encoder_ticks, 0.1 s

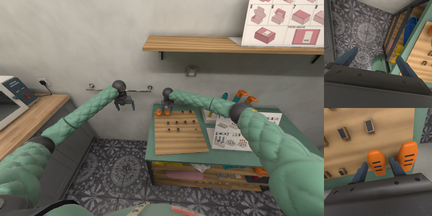R joints 66 19 -87 74 -110 79 49, 862 5 891, 0 0 -100, -12 99 0, 61. L joints 39 45 -41 102 58 -103 42, 759 330 1006, 0 0 -100, 6 -100 0, 110. Torso joints 872. Base. Camera 149 9 1635, 71 4 -70, 6 -100 0
2804,2264,1056,2887,792,2945,2606,61,2490,2559,1583,3211,2705,878,2521,110,872,0,0,2048

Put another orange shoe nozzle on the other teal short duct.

2800,2263,1054,2883,788,2939,2605,61,2490,2559,1583,3212,2705,878,2522,110,872,0,0,2048
